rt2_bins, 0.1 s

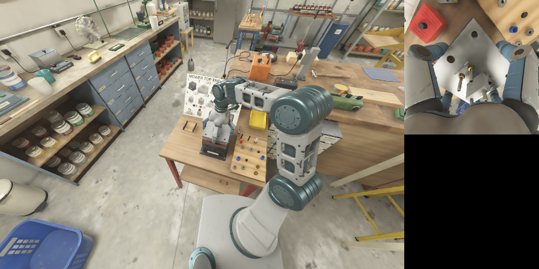R 490 165 166, 0 0 -100, -99 16 0, 125, tips 0 -72 157, 76 0 158, 0 72 158, -77 0 158. Base. Camera 14 175 749, 60 10 -80, 16 -99 0

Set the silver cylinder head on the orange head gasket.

0 127 128 126 128 128 128 80 128 128 128 128 128 128 128 128 128 128 128 128 128 128 128
